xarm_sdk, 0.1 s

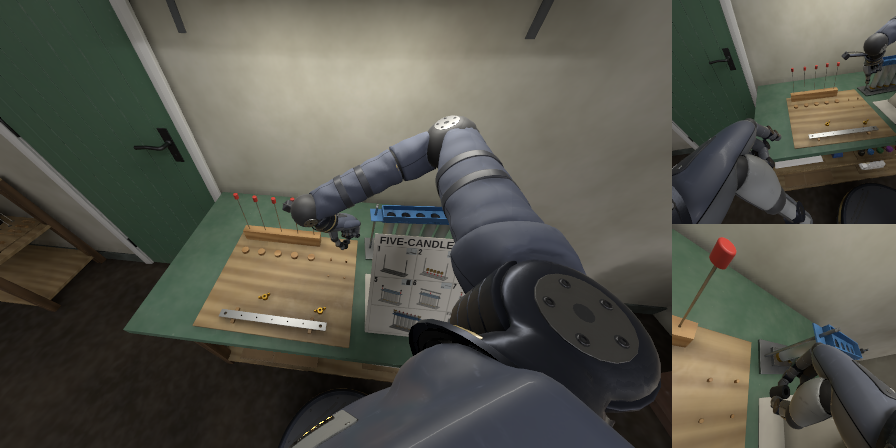R 444 -309 153, -24 -7 -97, 29 -96 0, 4, tips 16 33 124, 16 60 125, 7 44 64, -9 41 57, -21 41 52. L 400 341 332, -25 -43 -87, -87 50 0, 72, tips 15 12 123, 16 -105 124, 6 -43 74, -10 -40 66, -22 -39 60. Base. Head -35 47. Camera 115 -46 688, 56 -39 -73, -57 -82 0
right.set_servo_cartesian([443.7, -308.7, 153.2, -179.7, 14.7, 17.2])
right.set_gripper_position(35)
right.move_thumb(15.7, 33.2, 123.7)
right.move_index(15.6, 60.3, 125.0)
right.move_middle(6.5, 44.1, 63.8)
right.move_ring(-9.4, 40.6, 56.9)
right.move_little(-21.3, 40.6, 51.5)
left.set_servo_cartesian([400.5, 340.8, 332.1, -180.0, -29.7, -119.9])
left.set_gripper_position(635)
left.move_thumb(15.1, 12.3, 123.0)
left.move_index(15.5, -105.5, 123.8)
left.move_middle(5.9, -43.3, 74.0)
left.move_ring(-10.2, -40.1, 66.4)
left.move_little(-21.7, -38.9, 60.0)
base.move(0.0, 0.0, 0.0)
head.move(-34.9, 46.9)

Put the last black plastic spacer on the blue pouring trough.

right.set_servo_cartesian([452.9, -350.6, 182.1, -179.7, 14.7, 24.2])
right.set_gripper_position(0)
right.move_thumb(16.1, 45.4, 119.4)
right.move_index(17.7, 47.5, 120.7)
right.move_middle(6.5, 45.0, 62.6)
right.move_ring(-10.4, 41.6, 56.1)
right.move_little(-21.0, 40.8, 51.1)
left.set_servo_cartesian([400.4, 341.1, 332.6, -180.0, -29.7, -119.9])
left.set_gripper_position(633)
left.move_thumb(15.0, 12.0, 123.1)
left.move_index(15.7, -105.7, 124.2)
left.move_middle(5.9, -43.3, 73.9)
left.move_ring(-10.2, -40.2, 66.2)
left.move_little(-21.6, -39.0, 60.2)
base.move(0.0, 0.1, 0.0)
